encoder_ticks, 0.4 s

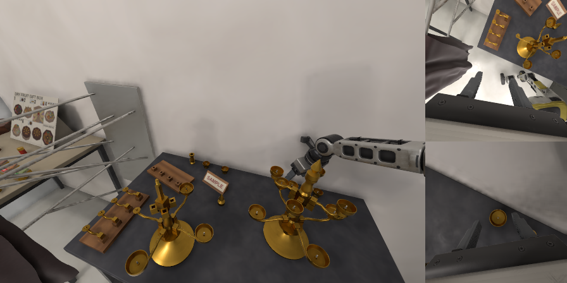R joints 84 62 -110 73 94 -45 3, 536 -443 80, 34 4 -94, 14 -99 0, 68. L joints 108 78 -74 125 107 -105 31, 335 298 369, 19 -7 -98, -34 -94 0, 59. Torso joints 464. Base. Head -11 33. Camera 128 -17 558, 82 -16 -54, -19 -98 0
3008,2755,793,2875,3118,1532,2078,68,3272,2932,1208,3473,3270,857,2402,59,464,0,0,2048,1922,2421

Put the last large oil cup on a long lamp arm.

2987,2742,795,2855,3122,1551,2074,68,3272,2932,1208,3473,3270,857,2402,59,464,0,0,2048,1922,2421
